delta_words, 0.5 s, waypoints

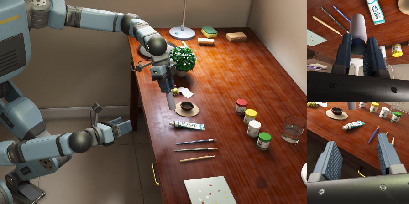R -56 880 1113, 80 0 60, 55 -41 -73, 55. L 104 826 1290, 30 93 -21, 55 1 83, 21. Camera 1014, 3 57 82, 100 -6 0

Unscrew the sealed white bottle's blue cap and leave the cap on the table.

R right 0 L left 48 up 11 near 55 tipaway 1 cw 10 tipright 6 close 8
